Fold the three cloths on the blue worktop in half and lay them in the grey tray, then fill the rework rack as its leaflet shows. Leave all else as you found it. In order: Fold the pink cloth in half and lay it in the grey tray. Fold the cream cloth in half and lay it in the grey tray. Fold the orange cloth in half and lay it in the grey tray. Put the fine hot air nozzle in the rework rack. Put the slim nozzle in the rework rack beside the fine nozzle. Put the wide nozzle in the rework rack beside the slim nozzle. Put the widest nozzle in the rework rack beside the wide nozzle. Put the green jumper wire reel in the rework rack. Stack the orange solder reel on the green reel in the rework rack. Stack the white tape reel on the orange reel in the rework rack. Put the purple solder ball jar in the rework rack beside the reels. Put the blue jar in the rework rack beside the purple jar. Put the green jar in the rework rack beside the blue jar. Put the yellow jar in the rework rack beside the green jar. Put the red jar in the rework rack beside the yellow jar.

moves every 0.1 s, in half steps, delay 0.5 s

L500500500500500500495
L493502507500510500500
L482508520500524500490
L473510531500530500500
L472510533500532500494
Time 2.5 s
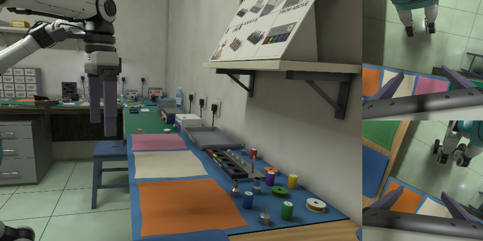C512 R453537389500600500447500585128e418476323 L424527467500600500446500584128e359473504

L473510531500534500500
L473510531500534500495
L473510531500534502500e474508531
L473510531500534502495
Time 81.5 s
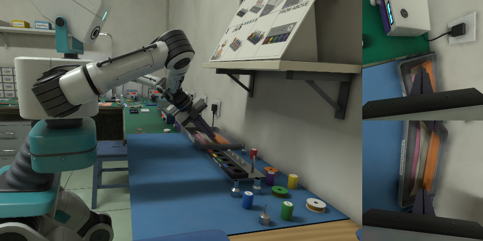C512 R535572492564575515573434518002e495489414 L524572539564575515573434518002e420508572

R500500500
hold
R500498500500500500514 L500498500498500500514
R498496500 L498496500
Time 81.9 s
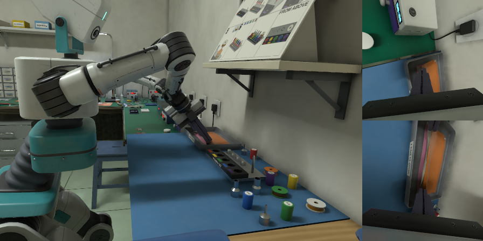C512 R532574491561578515575437518002e496489414 L521574539561578515576437518002e420508572

R498494500 L498496500500500500500
hold
R500498498 L500496500
R496494498 L496494500
R490488497500500502500 L490488497500500502500
R486480499 L486482497
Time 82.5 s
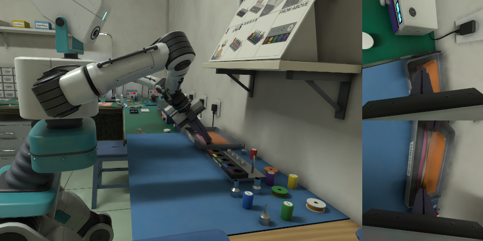C512 R532573491561578515575437518002e495489413 L521573539561578514576437519002e419508572

R484476496500500502500 L482476496
R479474494 L479472494500500502500
R473466493 L475466493
R467460492 L467462492
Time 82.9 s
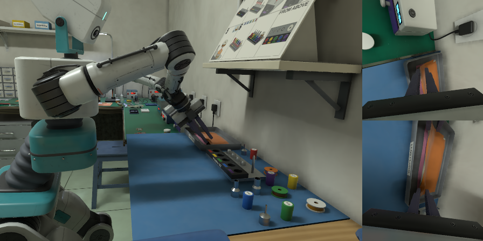C512 R531572491561578515576437518016e495488413 L520572538561578515576437518016e419507572

R459454492 L459452492e469476509
R451446489 L451444489e465472508
R459454490 L457454489e471476505
R481478494 L479480494
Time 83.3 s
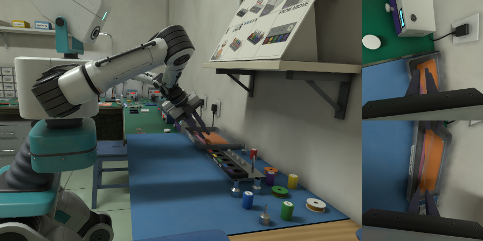C512 R527567490560578515576438518016e494484411 L516567537560579514576438518016e416505573

L498498500
hold
R500500500 L500500500
R495480487500500496500e491482491 L492496501500500502528
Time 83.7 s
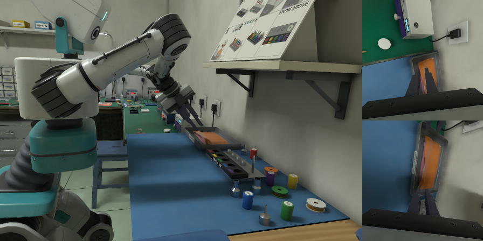C512 R518556488560578515576438518016e491477408 L506556535560578515576438518016e409500575

R488448464503500488500e480460466 L477490504497500506500
R483424448504500482510 L467482505497500508540
R484418444504502480500 L467480505499500510540
R486418444504502480500 L469484507499500510540
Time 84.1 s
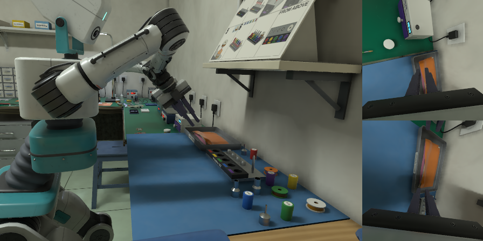C512 R516554487560579515576438518016e490477408 L505554535560579514577438518016e408499575

R490418445504500480500 L471486507497500510533
R496418447504500480520 L473486505497500508540
R504420448504502480500e466474438 L475486503499500508529
R507422450504502480500 L475488503499500510500
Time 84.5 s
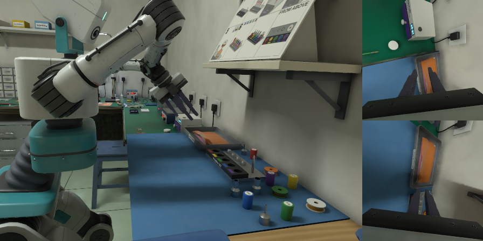C512 R514542479568572516570430517016e485468398 L500552536556581513579442519059e405498576

R511422451504502482500 L477488504497500508500
R515422453503500486500 L482490502497500506500
R515422453501500486500 L482490502499500506500
R513424453502500484500 L482490502499500506500
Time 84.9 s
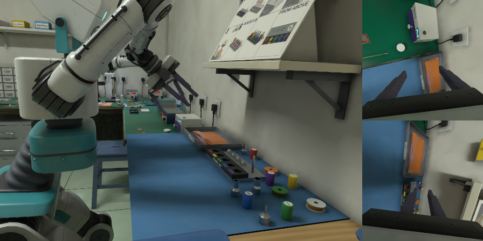C512 R512525467577560519559420514036e479461384 L494549537551585512583448520128e401497577

R513424453504502484500e492520445 L481490504499500506500
R515424451504502484500 L483490504499500506500
R515426453503500486500e497528451 L484492502497500508500
R513424453504500484500e501530456 L486492500497500508500
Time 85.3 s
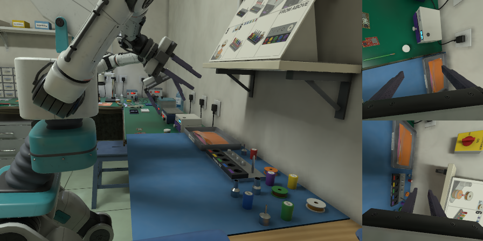C512 R514507457584550521548413511036e473461369 L489546538546588511586453521128e399496577

R515424453504502484500 L488492501499500506500
R515426453504502484500e494526463 L488494501499500506500
R513426453504500484500e500532466 L490494501499500506500
R510444463503500488500 L492496501
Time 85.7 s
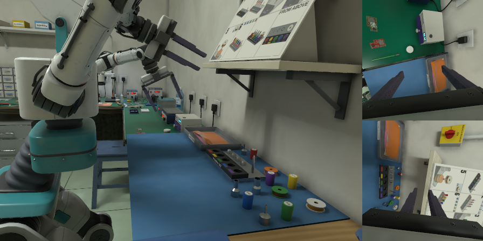C512 R517490446590539522538408509036e472466357 L485544538542590510588457521128e398495577

R506474483 L496498500500500502500
R500494498
hold
hold
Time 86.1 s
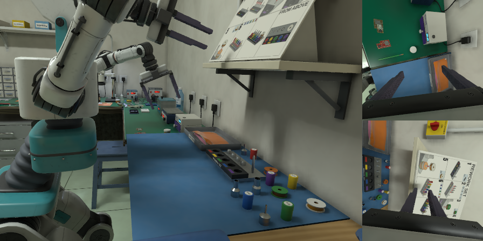C512 R520474436593528522527404507036e471473348 L482542539538592509590461521128e398494577

hold
R500528478511506507500
R503558454523510514500
R506568446526510517500
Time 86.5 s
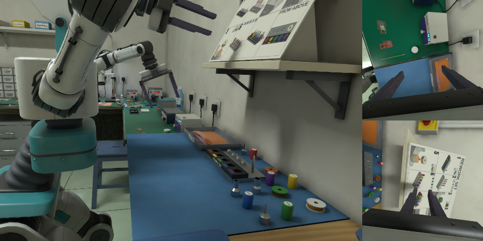C512 R521468432594524523524403506036e471474346 L481542539536593509590463521128e398494577

R506566448526510519500
R505564452526512519500
R505564452526512519500
R505562454526512519500
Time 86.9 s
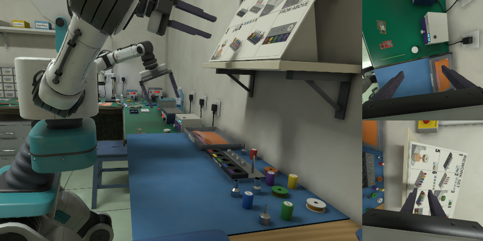C512 R521475428594527521529404496036e471479342 L481542539536593509590463521128e398494577

R506560458526512517500
R506558462526510517500
R506556464526510519500
R508554467524514517500
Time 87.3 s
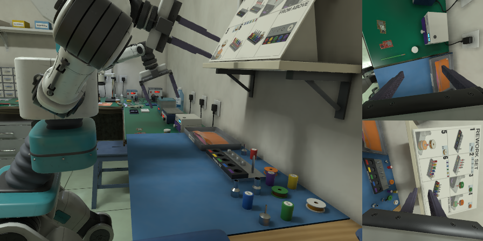C512 R522489417591535520540412475036e469492333 L481542539536593508590463521128e398494577

R509552469523516514500
R509550469523518514500
R512548467523518514500
R513546469523516514500
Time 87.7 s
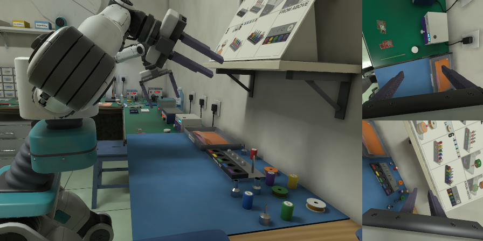C512 R524502408588543521548425454036e464505326 L481542538536593508590463521128e398494577

R513548471525516515500
R513548473525518513500
R513546475523518513500
R511546477523518513500e480530496
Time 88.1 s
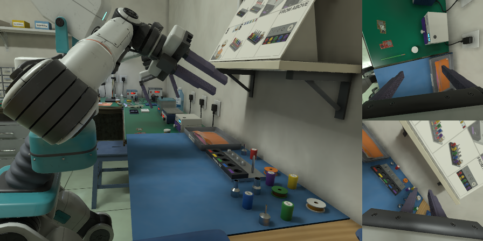C512 R526513401585549518548440436036e459514322 L481542538536593508590463521128e398494577

R513544477523518513500
R516542480523516513500
R518544482523516514500
R516540482525518515500
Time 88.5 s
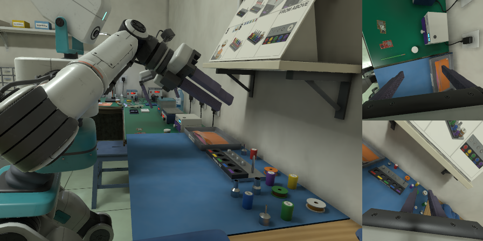C512 R529523395582554517544458420036e453521320 L481542538536593509590463521128e398494577

R518538484525518513500
R517536488523518513500
R517534490521516512500
R511520495513508507500
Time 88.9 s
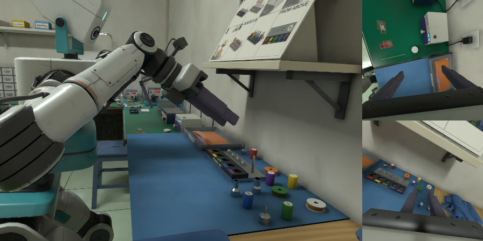C512 R532533390579559516536478409036e449526319 L481542538536593509590463521128e398494577

hold
R500500500500500500500
hold
R500502496
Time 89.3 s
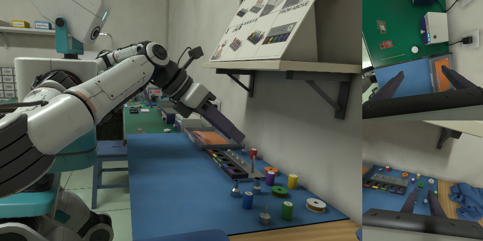C512 R536541388575564517524498403036e447528318 L481542538536593509590463521128e398494577

R507518473e474528495
R514536445e456544497
R517544437e448544496
R514544441e452536499
R512542447
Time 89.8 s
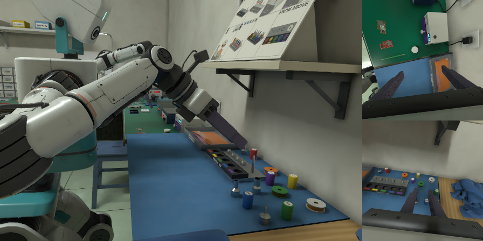C512 R536542387574564518523500403036e447528318 L481542538536593509590463521128e398494577

R511542455
R508540467
R507540475
R506538483e485514504
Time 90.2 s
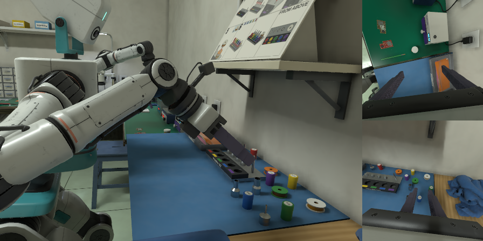C512 R540551375574564518524500403036e437537318 L481542538536593509590463521128e398494577

R507538489
R511536495
R512536497
R512536499
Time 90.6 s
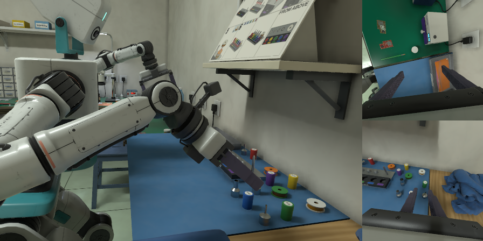C512 R542560367574564518524500403036e430540318 L481542538536593509590463521128e398494577

R512532501
R508520501
hold
R500500500
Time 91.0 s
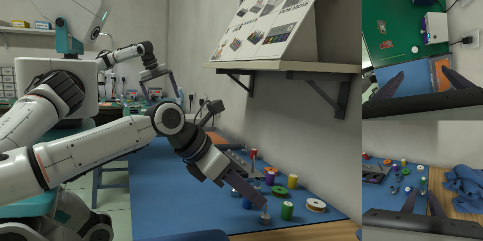C512 R544568365574564518523500403036e429541318 L481542538536593509590463521128e398494577

hold
R502500500
R510508501
R518516504
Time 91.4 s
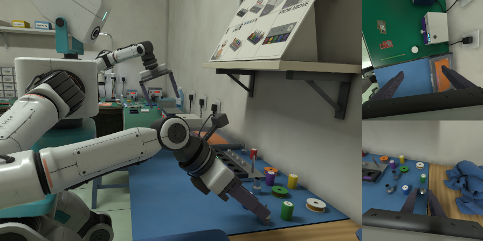C512 R545573365574564518523500403036e430540318 L481542538536593509590463521128e398494577

R518518504
R514516503
R510512503
R510508501e510484497
R508508501e509478495
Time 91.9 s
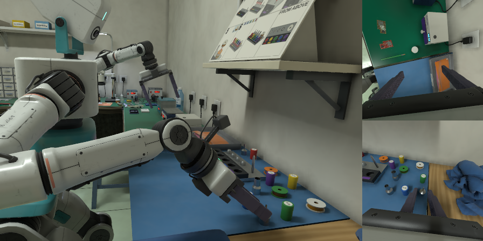C512 R547575365574565518523500403036e432539318 L481542538536593509590463521128e398494577

R504506502e506484497
R502502502e502492498
hold
hold
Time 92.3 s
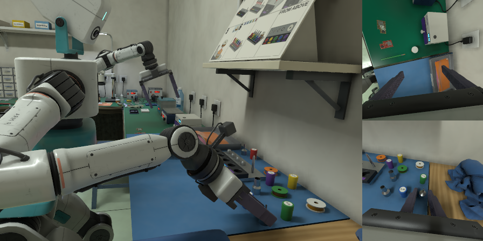C512 R550577366574564518523500403036e434537318 L481542538536593509590463521128e398494577

hold
R500500498500500500494
hold
R500500500
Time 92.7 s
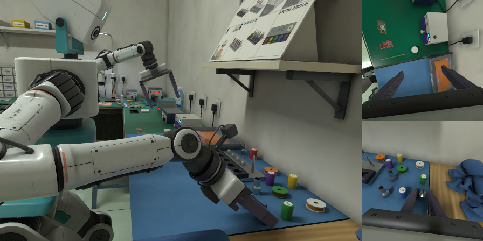C512 R551578366574564518523500403036e435535317 L481542538536593509590463521128e398494577

R500500500500500500494
hold
R500500500500500500494
hold
hold
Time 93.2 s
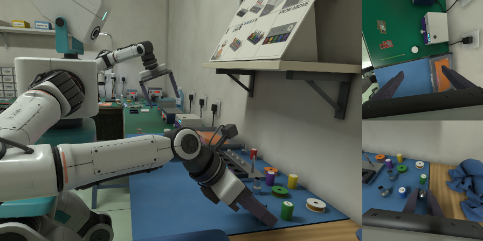C512 R551578366574564518523500403030e435535317 L481542538536593509590463521128e398494577

hold
R500500500500500500494
hold
hold
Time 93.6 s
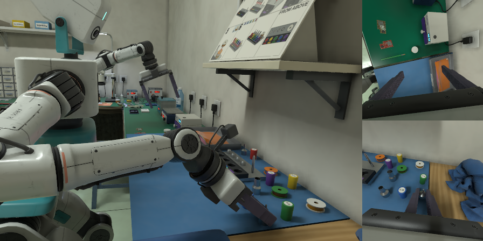C512 R551578366574564518524500403022e435535317 L481542538536593509590463521128e398494577

R500488500
R500472500
R500466502
R500464504
R496456516
R493450529
R491454545e528492503
R488464559
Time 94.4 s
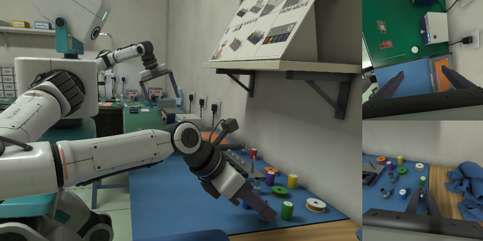C512 R551573366574564518523500403022e435534317 L481542538536593509590463521128e398494577

R487478565
R487490565
R489498569
R490500573
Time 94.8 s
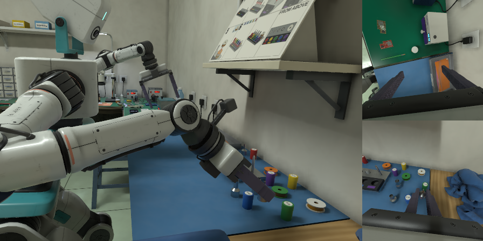C512 R549563372574564518523500403022e439533317 L481542538536593509590463521128e398494577

R492498578
R493498582
R495498586
R497500586
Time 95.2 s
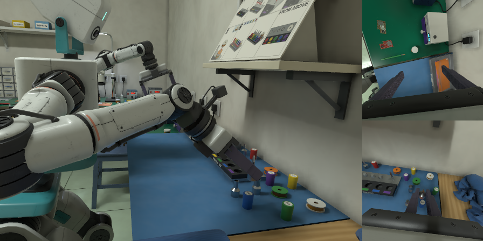C512 R547560387575564518523500403022e448527318 L481542538536593509590463521128e398494577

R497498588
R499498588
R499498586
R499500584e564460577
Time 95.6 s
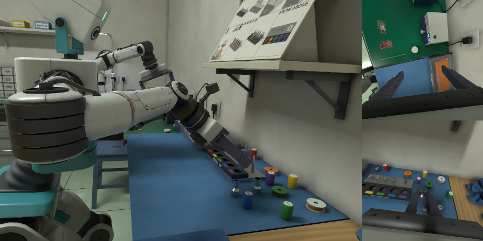C512 R545560405574564518523500403022e464516325 L481542538536593509590463521128e398494577

R501500581e556466580
R504498577e546472575
R502498573e538480573
R503500567e533488568
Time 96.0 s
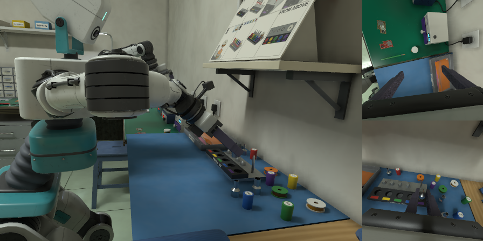C512 R545560424574564518523500403022e482505339 L481542538536593509590463521128e398494577

R507502565e527488565
R509502565
R511504566
R513506564
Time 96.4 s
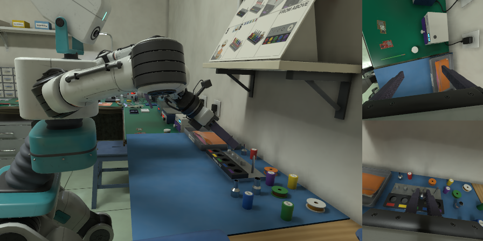C512 R546560441574564518523500403022e492499356 L481542538536593509590463521128e398494577

R514508560
R513508552
R510508537
R507510525
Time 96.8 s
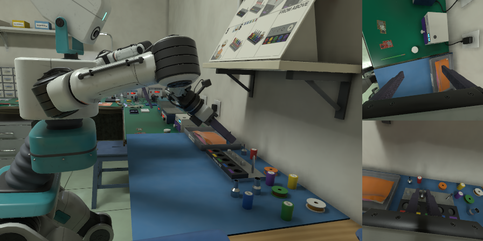C512 R548560456574565518523500403022e498497371 L481542538536593509590463521128e398494577

R505512513
R502514504
R500518500e502502504
R500518500
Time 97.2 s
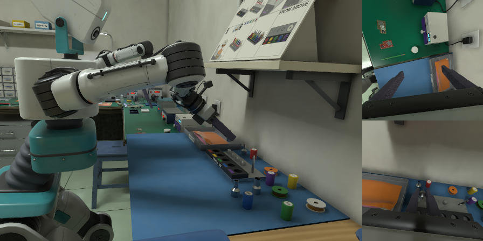C512 R551562467574565517523500403022e501499382 L481542539536593509590463521128e398494577

R500510500
hold
hold
hold
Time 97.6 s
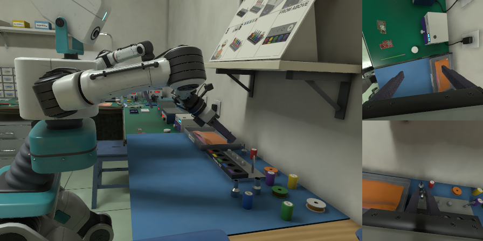C512 R551565468574564518523500403022e502500385 L481542538536593509590463521128e398494577

R500510498
R500520498
R500522500
R500518500
R500516500
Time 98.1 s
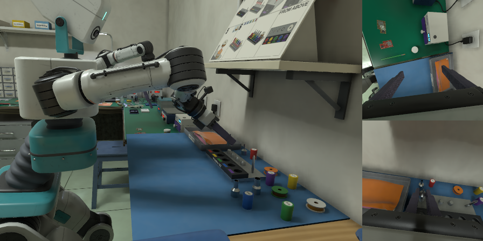C512 R551567468574564518524500403022e502500385 L481542538536593509590463521128e398494577

R500514500
R500512500
R500510500
R500510500
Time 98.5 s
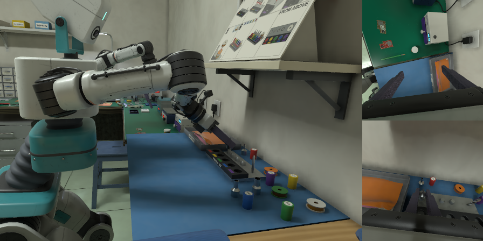C512 R551571468574564518524500403022e502503385 L481542538536593509590463521128e398494577

R500510500
R500508500
R500506500
hold
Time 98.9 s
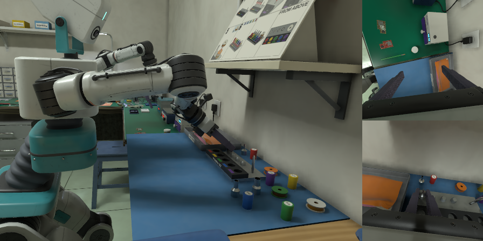C512 R551574468574564518523500403022e503504386 L481542538536593509590463521128e398494577

hold
hold
R500508500
hold
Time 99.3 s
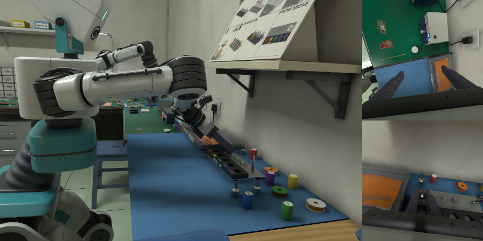C512 R551575468575564518524500403022e503505386 L481542538536593509590463521128e398494577

hold
hold
R500506500
R500504500
R500502500
R500500500
R500496500
R500494500
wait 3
R500502500
R500504500
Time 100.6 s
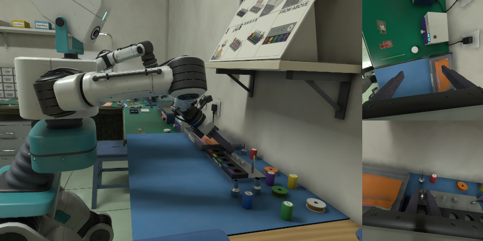C512 R551575468574564518524500403022e503505386 L481542538536593509590463521128e398494577

R500506500
R500506500
R500506500
R500508500
R500510500e499498506
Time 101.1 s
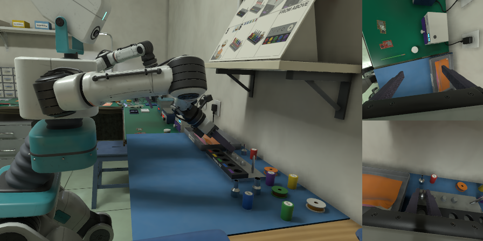C512 R551575468574564518524500403022e503505386 L481542538536593509590463521128e398494577

R500512500
R500514500
hold
hold
